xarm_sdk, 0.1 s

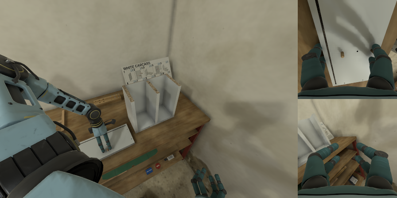R 365 -84 99, 97 25 -2, 24 -92 -30, 40, tips 18 -28 131, 19 28 131, -19 28 131, -19 -28 131. L 244 445 27, -8 -13 -99, -49 -86 15, 112, tips 19 66 131, 19 -66 131, -19 -66 131, -19 66 131. Base. Head 34 43. Camera 121 48 655, 61 41 -68, 56 -83 0
right.set_servo_cartesian([365.0, -84.3, 98.6, -94.3, -72.4, -71.1])
right.set_gripper_position(306)
right.move_thumb(18.1, -27.9, 130.8)
right.move_index(18.6, 28.5, 130.9)
right.move_middle(-18.6, 28.1, 130.8)
right.move_ring(-18.6, -27.8, 130.9)
left.set_servo_cartesian([243.6, 445.0, 26.9, 171.5, 0.3, -29.8])
left.set_gripper_position(850)
left.move_thumb(18.7, 65.9, 131.2)
left.move_index(18.6, -66.3, 130.9)
left.move_middle(-18.6, -65.8, 131.1)
left.move_ring(-18.6, 66.1, 131.0)
base.move(0.0, 0.0, 0.0)
head.move(34.0, 42.7)

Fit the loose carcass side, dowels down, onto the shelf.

right.set_servo_cartesian([364.8, -84.2, 98.7, -94.4, -72.4, -71.1])
right.set_gripper_position(303)
right.move_thumb(18.1, -27.7, 130.0)
right.move_index(18.6, 28.6, 130.9)
right.move_middle(-18.6, 27.8, 130.8)
right.move_ring(-18.6, -28.1, 130.9)
left.set_servo_cartesian([221.2, 406.0, 27.2, 171.0, 0.2, -29.9])
left.move_thumb(18.6, 65.5, 131.4)
left.move_index(18.6, -63.4, 131.9)
left.move_middle(-18.6, -64.9, 131.6)
left.move_ring(-18.6, 65.8, 131.2)
base.move(0.0, -0.1, 0.0)
